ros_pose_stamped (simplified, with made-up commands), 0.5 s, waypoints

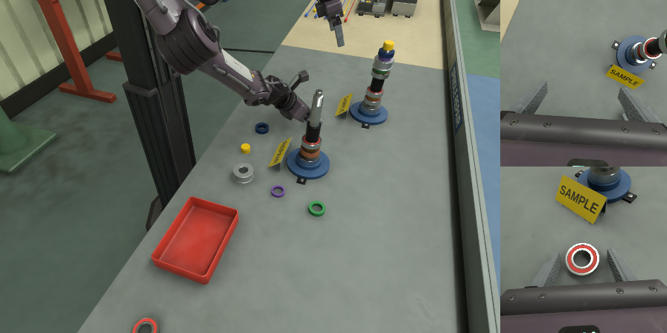R 398 160 838, 46 61 -64, 80 -60 0, 71. L 380 365 1020, 30 17 -94, 50 -87 0, 110. Base. Camera 648 -691 1477, -35 61 -71, 88 48 -1
right_pose: {position: {x: 0.3983, y: 0.1595, z: 0.8384}, orientation: {x: -0.812, y: -0.405, z: -0.377, w: 0.188}}
right_gripper: {position: 0.0708}
left_pose: {position: {x: 0.3797, y: 0.3651, z: 1.0202}, orientation: {x: -0.951, y: -0.255, z: -0.168, w: 0.045}}
left_gripper: {position: 0.1100}
base: {forward: 0.0000, left: 0.0000, turn_left: 0.000}

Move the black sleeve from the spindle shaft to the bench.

right_pose: {position: {x: 0.3718, y: 0.0377, z: 0.9103}, orientation: {x: -0.811, y: -0.405, z: -0.379, w: 0.187}}
right_gripper: {position: 0.0548}
left_pose: {position: {x: 0.3795, y: 0.3643, z: 1.0206}, orientation: {x: -0.951, y: -0.255, z: -0.168, w: 0.045}}
